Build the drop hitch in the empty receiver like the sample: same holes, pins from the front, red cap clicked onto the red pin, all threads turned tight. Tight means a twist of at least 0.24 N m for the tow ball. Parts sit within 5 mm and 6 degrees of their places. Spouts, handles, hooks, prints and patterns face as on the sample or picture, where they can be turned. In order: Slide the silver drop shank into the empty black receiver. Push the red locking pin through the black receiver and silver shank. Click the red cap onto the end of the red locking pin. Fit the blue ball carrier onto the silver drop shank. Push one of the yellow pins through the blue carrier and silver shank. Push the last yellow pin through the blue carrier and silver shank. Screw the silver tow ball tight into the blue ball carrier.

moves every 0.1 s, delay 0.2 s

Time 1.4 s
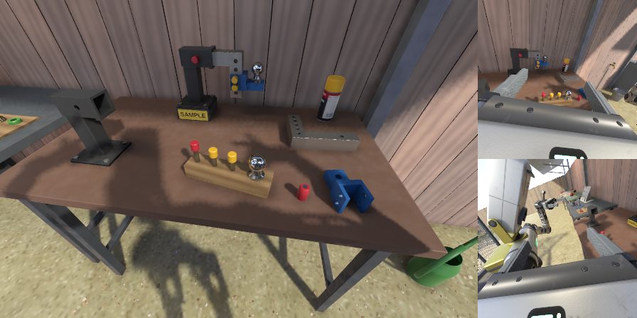C540 R563498284401507510511509599110e615566274 L443502307560509580580503440110e389565254

hold
B501500496
B505500485
B511500470
B516499456
L501500502 B520499445
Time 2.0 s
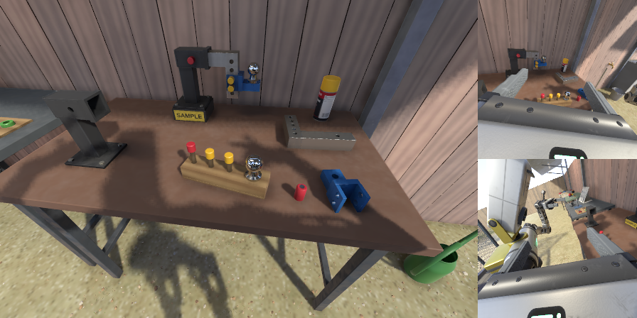C540 R563498284401507510511509599110e615566275 L443501307560508580580503440110e389565252

R501500500 B523499436
R501500500 B525499430
B525498427
L501500500 B525498428
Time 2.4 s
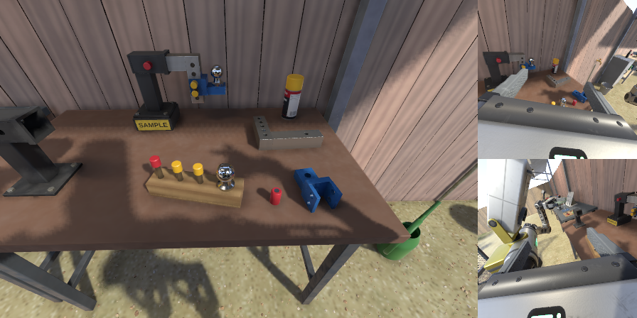C540 R563498284401507511511509599110e614566276 L444501307560509580580503440110e388565249

B524498432
B521499440
B517499450
B513499463
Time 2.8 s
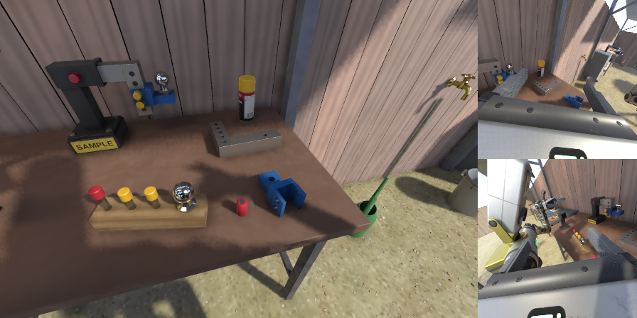C540 R563498284401507511511509599110e614566276 L444501307560509580580503440110e388565250

L499500499 B508500477
R499500500
L498500498
hold
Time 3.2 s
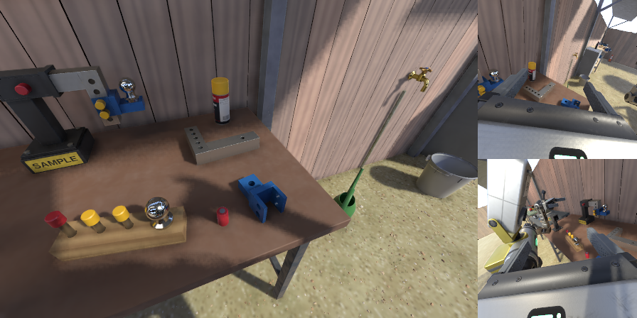C540 R563498284401507510511509599110e615566274 L444502307560509580580503440110e389565253

hold
R499497502500501499460 L501502503499501501467
R496482509499505495460 L505513516496504504500
R493466519498509491462 L509526531493507507500
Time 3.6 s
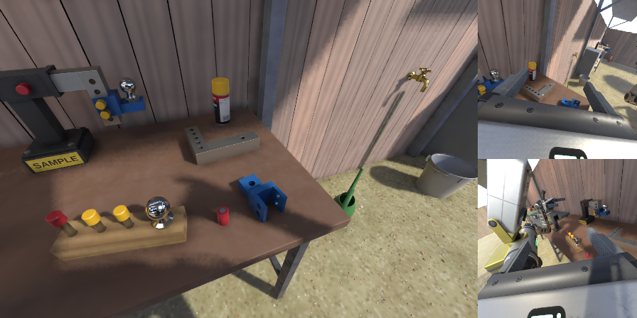C540 R563498284401507511511509599104e615566274 L443502307560509580580503440107e389565254

R488465530498510489500 L511532538491508508500
R484474538499510490500 L512532538490508509500
R481490543500508493500 L513531538491508509500e506493520
R480505545501506496500 L514531538492508509500e511495525
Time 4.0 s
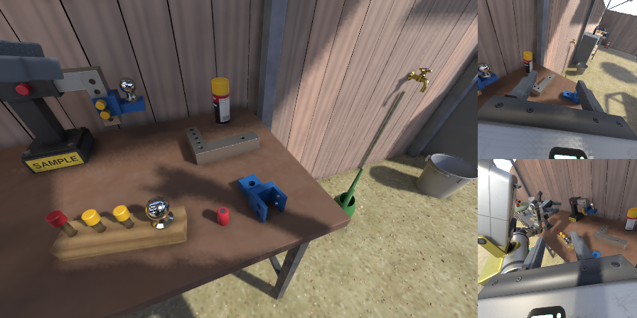C540 R559485293405521522524509597051e627546269 L447512320566523572573504432077e389564256

R481518545501504497500 L515531539492508509500
R482526541500504498500e503459469 L515530538492507509500
R483532538500504499500e500467480 L515530537492507509500
R483537536500504499500 L516530537493506508500
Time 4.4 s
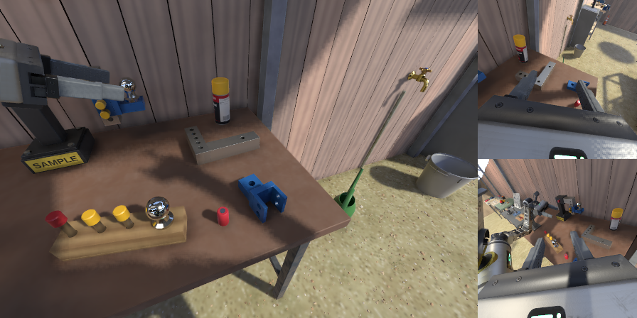C540 R550489312409528530533507594051e633525256 L453526337569541559564504423077e393562265

R485541533500504498500 L518531536493506508500
R487542530499505497500 L518531535493506509500
R488544527499506497500 L519532534494505509500
R488546525498508496500 L519533533494504508500
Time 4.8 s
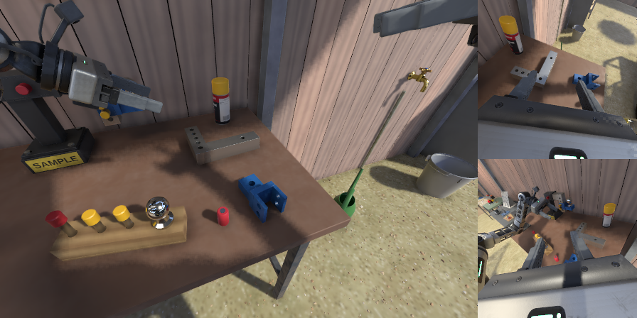C540 R544505327411530535539506592051e632513252 L460539352569555547555502417077e401559277

R490548523497510494500 L520534531494504508500
R492549521497511493500 L520535530495504509500
R494548517496512492500 L520537527496504509500
R496546514496514491500 L521539525496504509500
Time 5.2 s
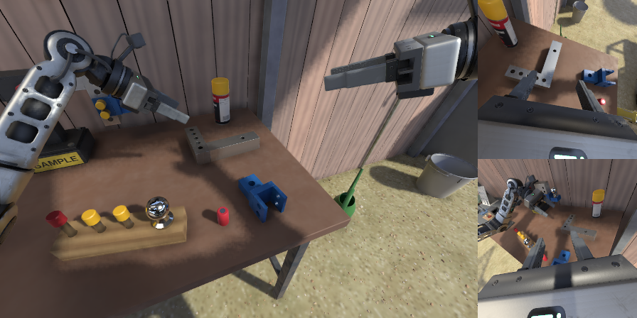C540 R539525337419538545551506586051e629505256 L468554366564568536549500413077e411555288

R498541510496515490500 L520541523496503509500
R500535506495514490500 L520540520496503508500
R501525504496511492500 L515532514497502507500
R501516502498508495500 L511522509498501505500
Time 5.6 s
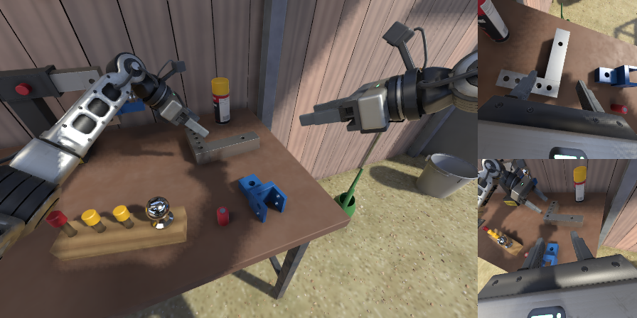C540 R538544343436551557568502574051e619487262 L477571377556578527544500410077e424551296

R501508500499504497500 L505511504
R500503499499501499500 L502504501
R500500500
hold
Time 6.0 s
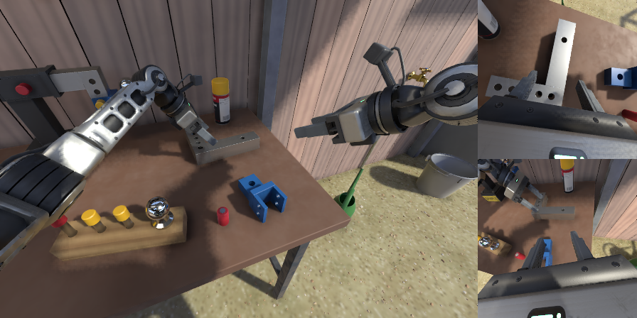C540 R538550344446557561575500567051e605474266 L480579380552582524542500409077e432549299

L501502501
L507514503
L514526504
L515532505
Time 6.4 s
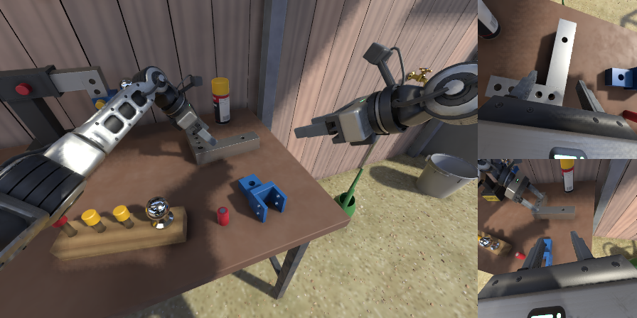C540 R538550344445557561575500567051e606474266 L481580381552582524542500409077e432549299

L513530505
L509525504
L506517503
L503508501
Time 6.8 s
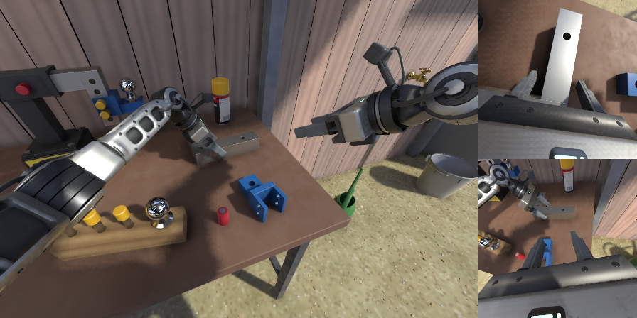C540 R538550344445557561575500567051e606474266 L487593383552582524542500409077e439552300

hold
hold
hold
L500500500500500500460
L500500500500500500460
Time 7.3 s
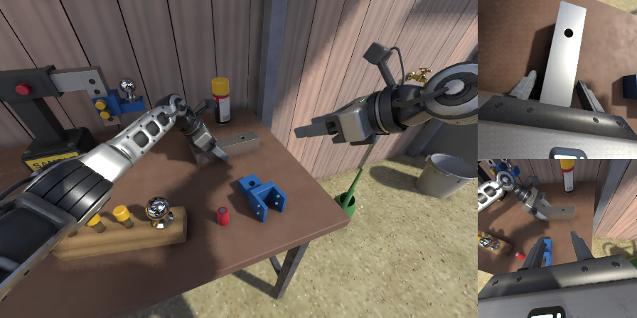C540 R538549344445557561574500567051e606474266 L488596383552582524542500409077e442552300

L500500500500500500460
L500500500500500500460
L500500500500500500490
L500500500500500500490
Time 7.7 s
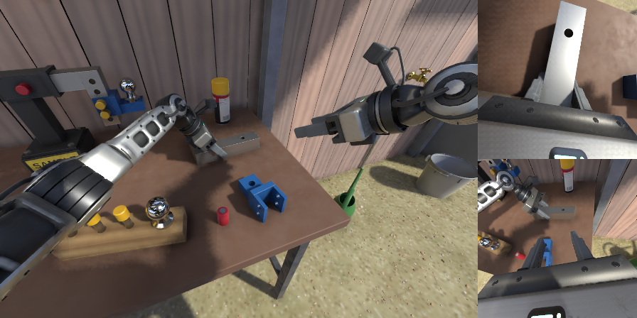C540 R538550344445557561574500567051e606474266 L488596383552582524542500409047e442552300

L500492500500500500490
L500478500
L501463501
L505451503503500499500e498486504
L516447502505499495500
L531456502506497489500
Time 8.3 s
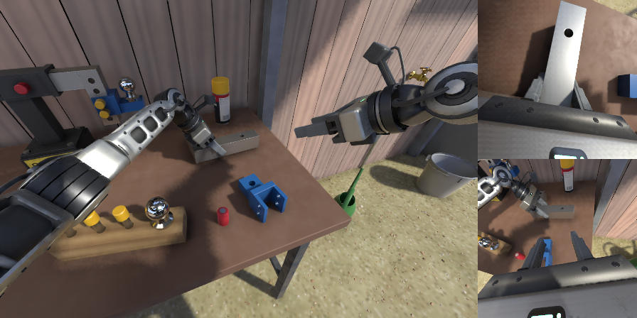C540 R538550343445558561574500567051e606474266 L488592382552583522543497410047e441550300

L540463505508495485500
L536469506508495484500
L526469509508494483500
L518470510508494483500
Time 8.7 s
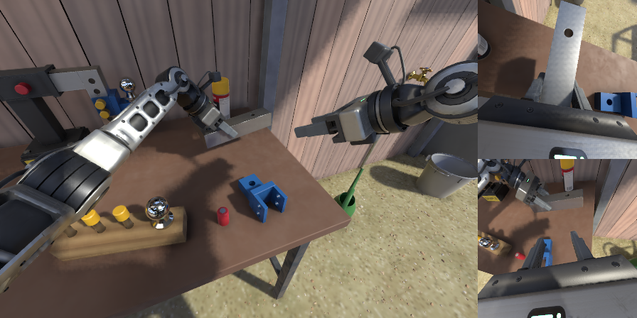C540 R538549344445557561574500567051e606474266 L499576384561574529547496412047e443549300

L512471511508494483500
L507472512507494484500
L502472513507493484500
L498473513506493483500
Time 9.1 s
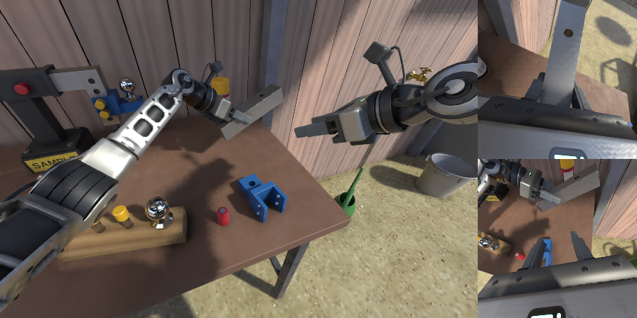C540 R538550344445558561574500567051e606474266 L508566388574554541553491416047e444553299

L494474513506493483500
L492475514505493484500
L489476513505493484500
L487476512505493483500
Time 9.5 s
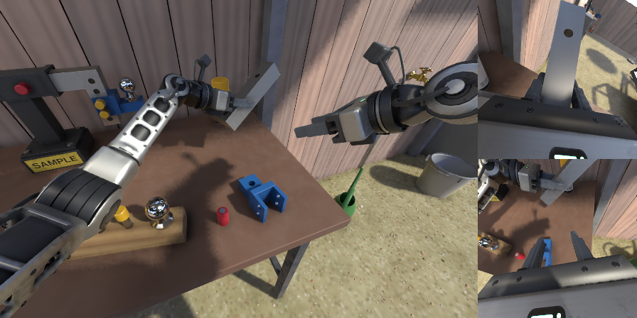C540 R538550344445558561574500567051e606474266 L508557394580532551558482421047e445556298

L485477512504493483500
L484478512503493483500
L483479511503492484500
L481481510503492484500
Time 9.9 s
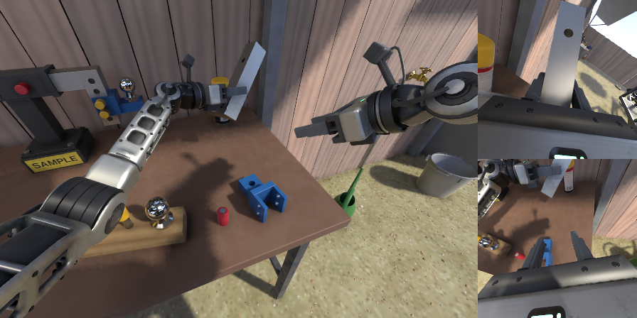C540 R538550344445558561574500567051e606474266 L502550400579510560560470426047e446558297

L485484507503495487500
L493488503502498494500
hold
hold
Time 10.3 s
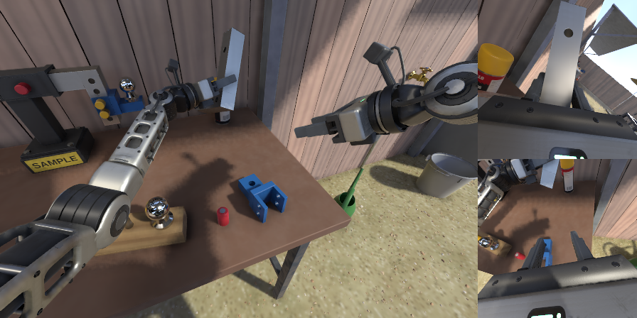C540 R538550344445558561574500567051e606474266 L495545405572491569560457432047e448560296

hold
B498500504
B491500514
B481500529
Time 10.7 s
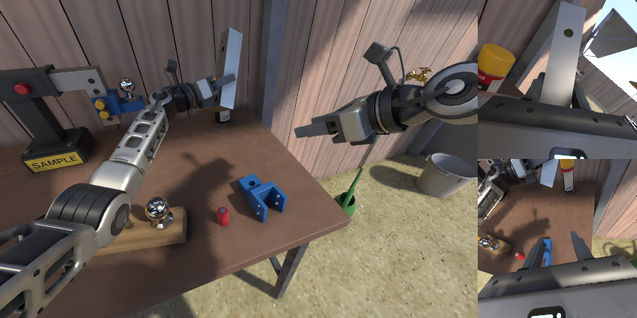C540 R538550344445558561574500567051e606474266 L495545406572492569559456433047e447560296

R499498497 L498490496 B471499543
R498498497 L497490497 B464498555
L498491497503499500500 B459497565
L500491497504499500500 B455497571
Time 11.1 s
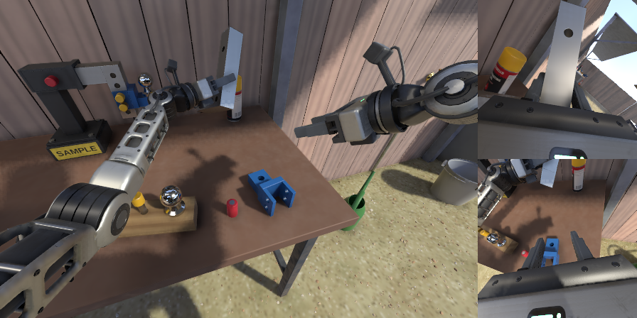C540 R538550344445558561574500567051e606474266 L495545405572492569559456433047e447560296

R500498498 L500491497 B453497573
R500498498 B454497571
B458497566
L503492498503501500500 B463498558
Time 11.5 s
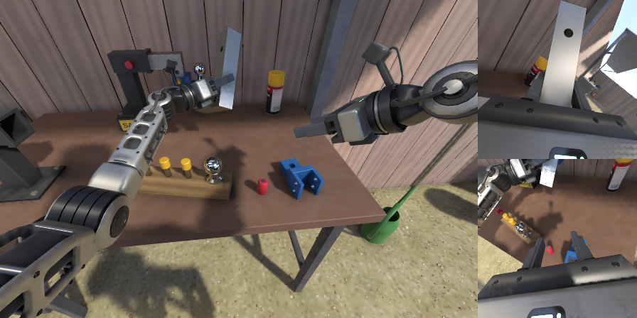C540 R538550344445558561574500567051e605474266 L494545405571491570560457433047e447561296

B470499547
L503492499 B478499534
L504492499 B488499519
R502500499
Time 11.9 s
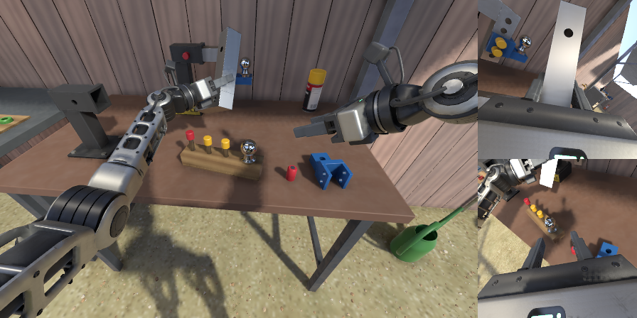C540 R538549344445558561575500567051e605474266 L494545405571491569560457433047e447561296

R502500499 L505492499
hold
hold
hold
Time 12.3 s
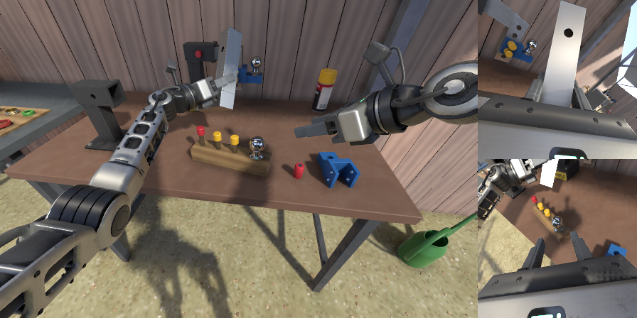C540 R538550343445558561575500567051e605474266 L495545405572491569560457433047e448560296

hold
L500492498
L500492498504500500500
hold
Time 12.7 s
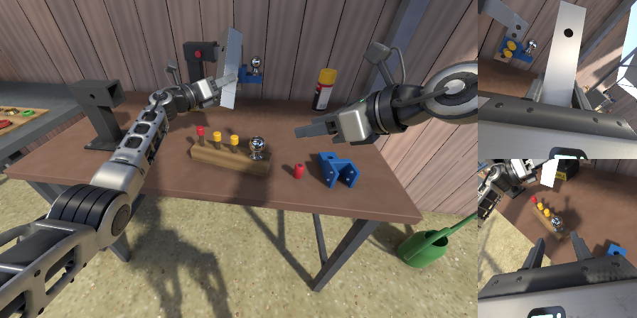C540 R538550343445558561574500567051e605474266 L495545406572491569560457433047e448560296

hold
R504498497500496505500 L483491499502495494500
R507498495499492509500 L467487500502490487500
R510498494499491511500 L462486501502488484500
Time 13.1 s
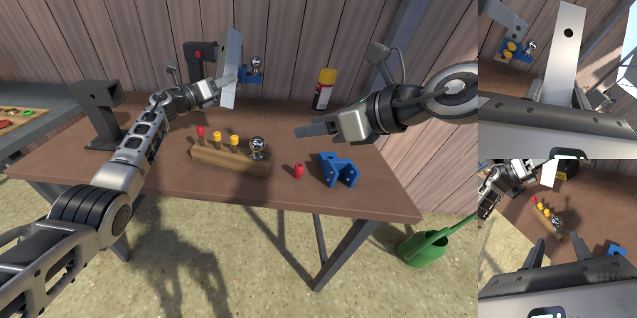C540 R538550343445557560574501567051e606474266 L494545405571490569560457432047e448560296

R508498494500491512500 L470485500503491484500
R509499495501491512500 L474487501502491484500
R508500496502492512500 L477489502501491484500
R507500496503493513500 L479491501500491484500
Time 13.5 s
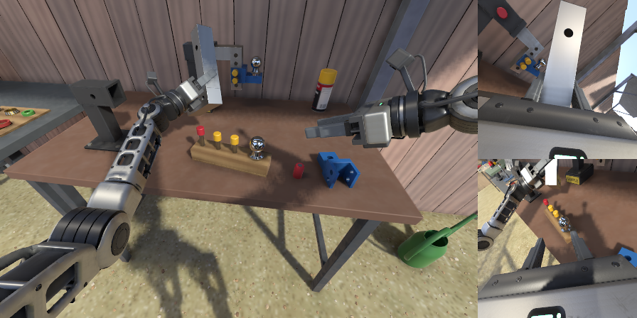C540 R542549342428547551563513577051e625498262 L479542407554475580558442442047e447568292

R506500497504494513500 L480492500500491485500
R504501499506496512500 L482493499499491485500
R502502500508499511500 L483494498499491485500
R498502503508504506500 L484494497499490485500
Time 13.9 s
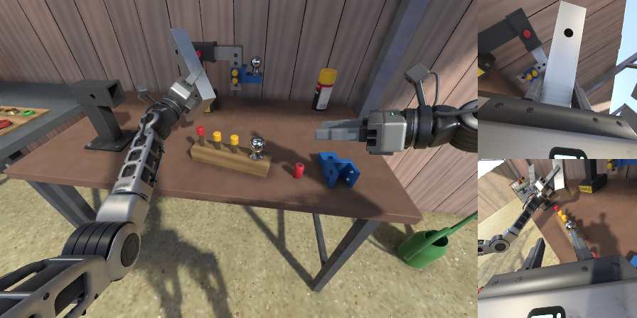C540 R544549341416530545552520583051e632523258 L469542408535467588549427453047e451573289

R494502505507509500500 L485495496498490486500e511507491
R491502504504510494500 L485495495498490486500e503507492
R491501502500509490500 L484496494497490487500e486507494
R493498501497508488500 L485496493497490488500e479505496
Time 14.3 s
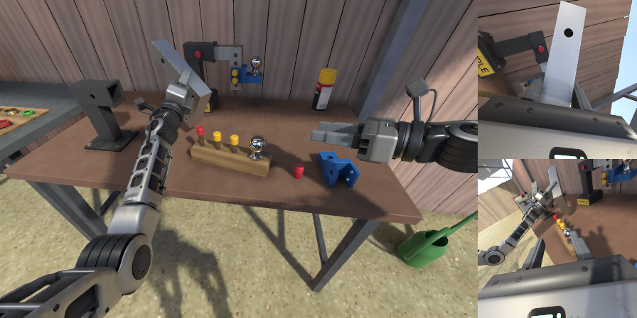C540 R543551343418520554557515581051e632526257 L462544407512467594537414465047e456576285

R495497501496507488500 L482495491497487486500e485504495
R495497499495506488500 L482494488497487487500e500504495
R496498498494505488500 L487497489496489490500e509504495
R496497498493505488500 L486498488496488490500
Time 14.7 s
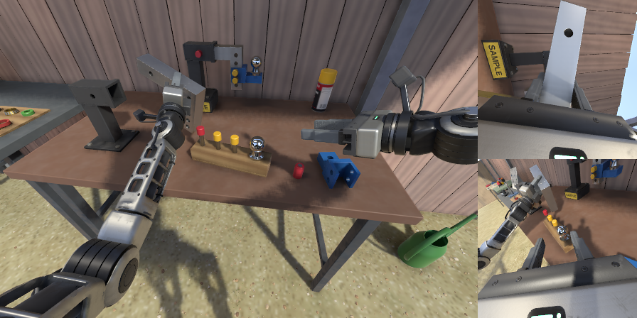C540 R540551344430536561568507573051e629508262 L455548405489476596523405479047e450579283

R496496497493505488500 L485498488496487490500
R498497497495504490500 L486499487496486490500
R499498498497502494500 L487499487496487492500e511498500
R500499498498501497500 L490499489497490494500e502498501
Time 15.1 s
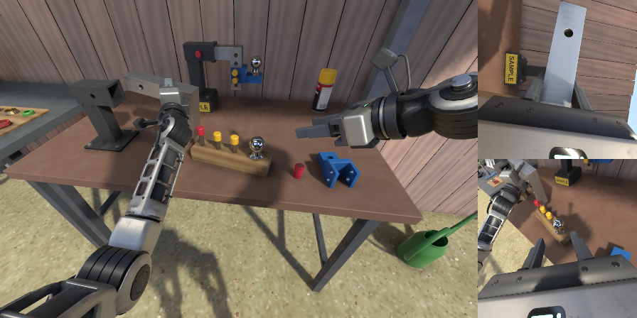C540 R538550344443554562574501567051e614483266 L448551401467490594509401493047e456581281

L493495492499493496500e499498502
L497493495501496499500e499498502
hold
L501491499
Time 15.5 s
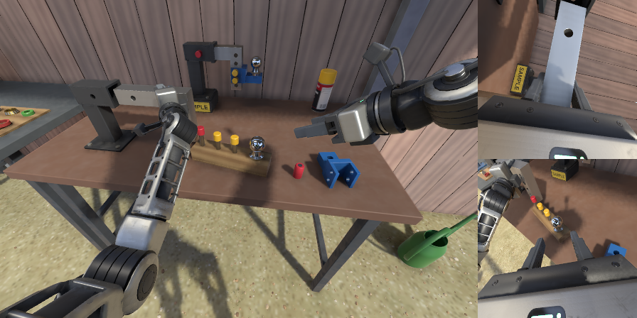C540 R538550343446558561575500566051e607476266 L444554397453501588499400500047e459580282

hold
hold
hold
R501498498
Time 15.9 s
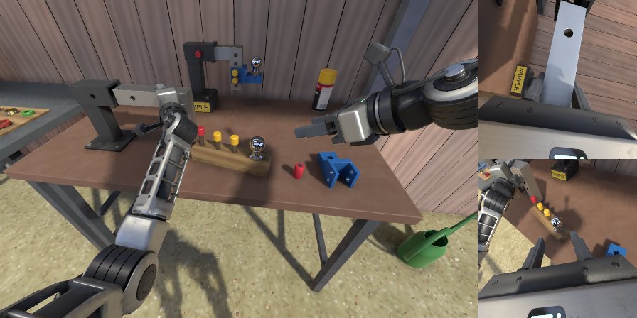C540 R538550343446558561575500566051e607476266 L444554397453500588500400500047e458580282

hold
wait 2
L496492499
L492492499502501500500
L489492499
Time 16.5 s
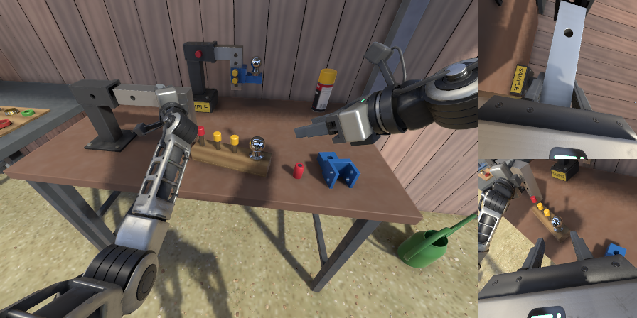C540 R538550343446558561575500566051e607476266 L444554397453500588500400500047e458580282

R500499498 L490492499
L494492499
L498492499
hold
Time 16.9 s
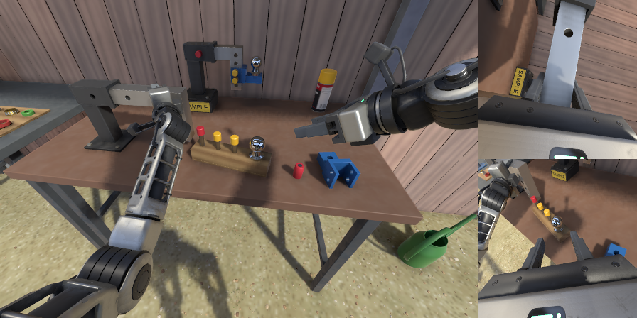C540 R538550343446558561575500566051e607476266 L440554397453500588500400500047e456580281

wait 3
L501491498
L501489498
L501488498502500501500
L501488498
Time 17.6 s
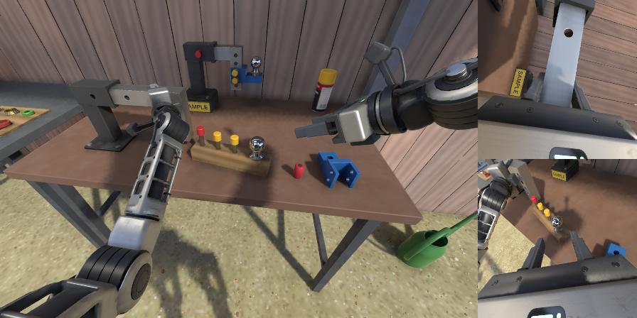C540 R538549343446558561575500566051e607476266 L440554397453500588499400500047e456580282

L501489498502500502500
hold
hold
L488489500
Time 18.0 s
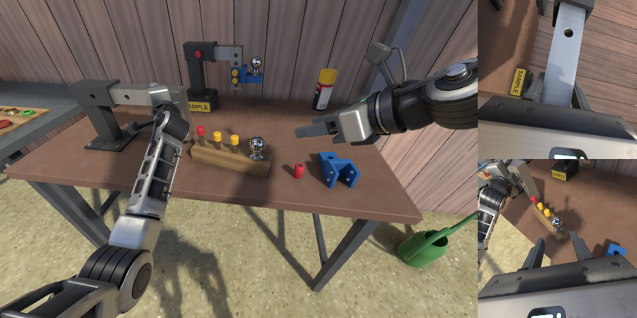C540 R538550343446558561575500566051e607476266 L440554397453501588499400501047e456580282

L475489502
L467489502
L469489502
L470489502
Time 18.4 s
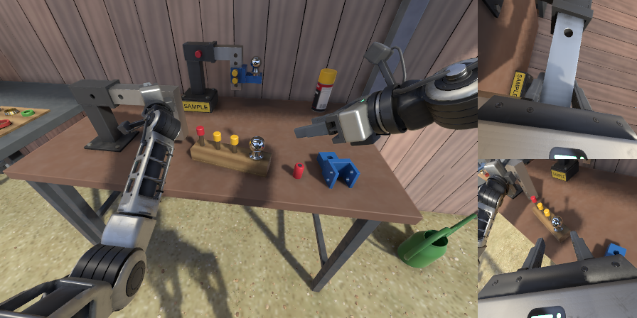C540 R538550343446558561575500566051e608476266 L433554398454501589499400501047e453580282

L471488502
L472488502
L475488501
L482488500
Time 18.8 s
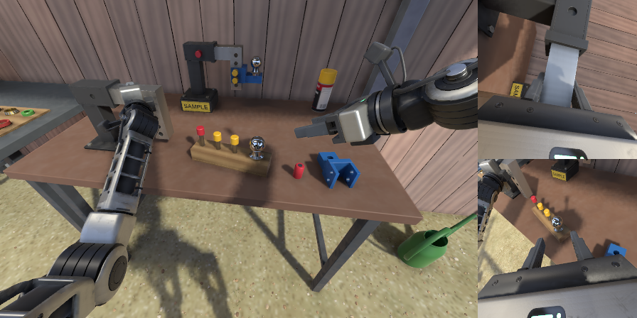C540 R538550343446558561575500566051e608476265 L420554399454501589499400501047e445579283

L489488499
L495488498
hold
hold
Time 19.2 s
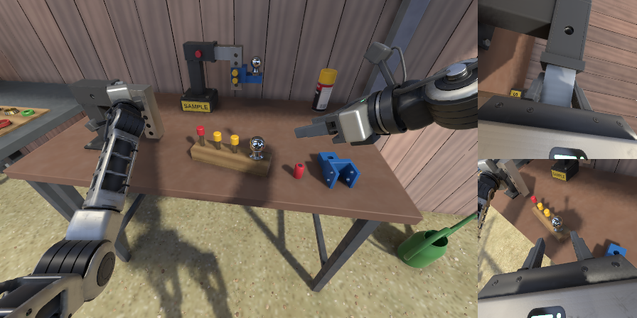C540 R538550343446558561575500566051e608476265 L413554400454501589500400501047e440578283

L499490498501500501520
hold
L499497498
hold
R502499499501500501500 L501500495
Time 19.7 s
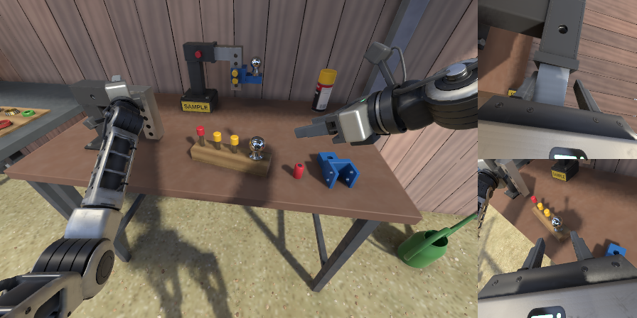C540 R538549343446557561575500566051e607476266 L413552400454500589500400500068e440578284

R507500501505500503500 L510499479498500500500
R514501503510501506500 L520499462496500502500
R518502504512503508500 L525498459491502505500
R518502504513504508500 L524496467487504508500
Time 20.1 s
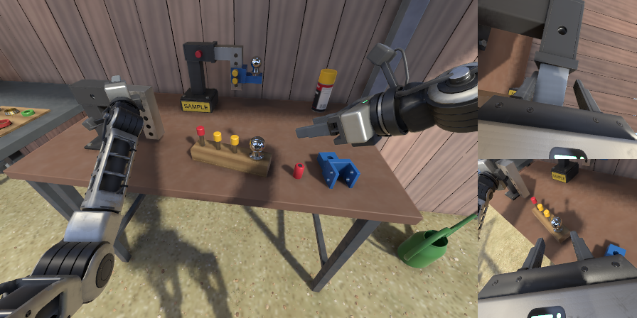C540 R539550344445555563575499566051e611479265 L414552397454500589501400500068e440580282

R518504505512505508500e532555487 L522501476484505509500
R519507506511506508500e527559485 L520505481483505509500
R520509506510508508500e520556486 L520504483483505510500
R520511506508509508500e513549487 L521502485484505510500
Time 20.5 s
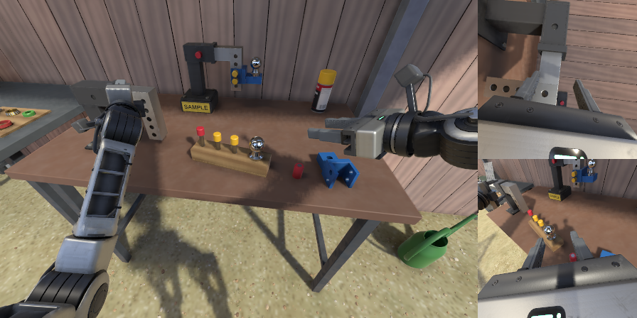C540 R547551346443535574579497562051e626500262 L424549384458509590512402515067e438586275

R518515506505510507500e507537492 L522501487484505510500
R516518505502512506500e504529496 L522501488485505511500
R513521503499513505500 L523502491486506511500
R510522502496514504500 L524503494486506511500
